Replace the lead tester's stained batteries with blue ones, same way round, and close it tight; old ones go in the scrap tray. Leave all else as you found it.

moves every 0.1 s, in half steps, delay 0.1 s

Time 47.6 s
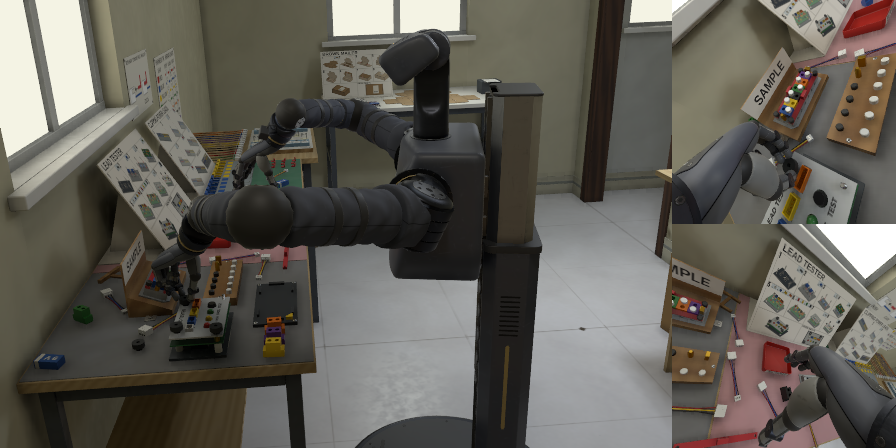C521 R444626644500600499408500540096t515488623i521606624m504606625r487607622l472604602e510592701 L416651549500600500588500453016t515468623i523437625m506437625r490460563l479460557e470582465

L498504501500396500500m500503499r500500497l500500498
L498504501499390498500t501497499r500499498l500499498
L500504503499390498500t502496499i500501500e452484599
L500504503497390500500l500499500
L500506500497388500500m500502500e465498599
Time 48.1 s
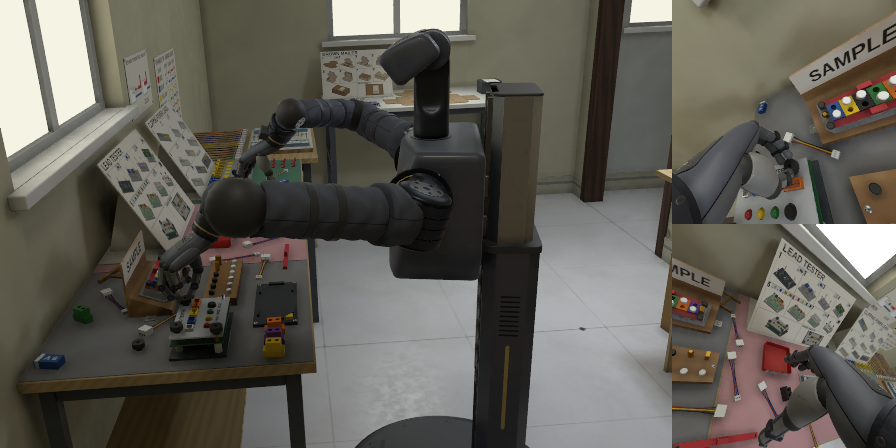C521 R444626644500600500408500540096t515488623i521606624m504606625r487607622l472604602e510592701 L416651549500600501589499545011t513465623i523438625m506440624r490459559l479460553e458582483

L500506500499388498500t503497500i500501500e475488596
L500506500499388498500t503496500i500502500m500503500r500499499e486472594
L498506501499388498500t503495499m500503499l500500499
L498506501499388498500t503494498i500502499m499504498r500499498l500500498
L497508500500388500500l500499498
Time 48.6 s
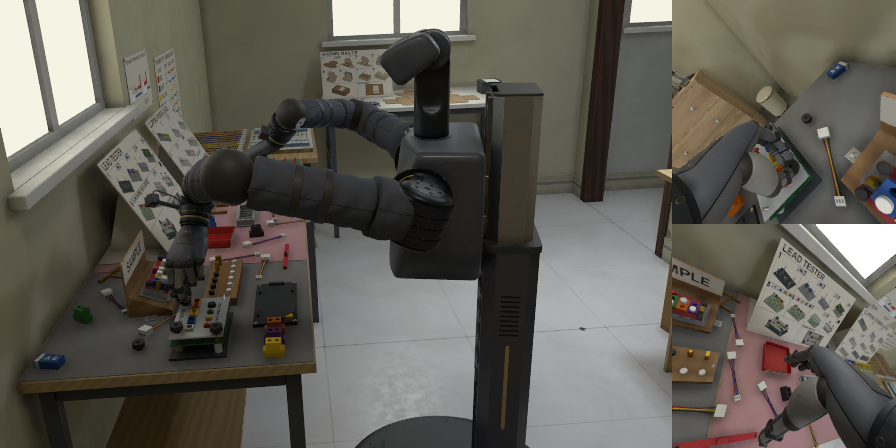C521 R444626644500600499408500540096t515488623i521606624m504606625r487607622l472604602e510592701 L416651549500600500505500600009t512463623i523440625m507439625r490458559l478459554e452579507

L497506500500390500500r499499498
L499506498500390500500
L499506498500388500500l500500499
L499506498502388499500
R499500498 L499506498502388499500
